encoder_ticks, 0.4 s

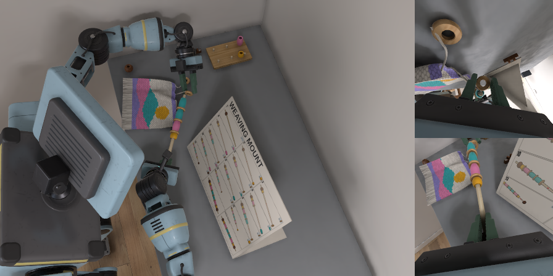R joints 110 9 -85 114 -129 62 42, 420 162 56, 28 65 -71, 92 -39 0, 10. L joints 116 67 -89 64 -37 88 45, 541 423 61, 0 -80 -60, 78 -38 49, 30. Torso joints 307. Base. Camera 407 -418 1440, 11 42 -90, 98 -18 3
3304,2156,1080,3349,576,2754,2522,10,3372,2808,1034,2780,1624,3052,2560,30,307,0,0,2048

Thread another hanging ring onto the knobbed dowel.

3303,2156,1080,3350,575,2754,2523,0,3390,2844,1044,2852,1618,3046,2601,0,307,0,0,2048
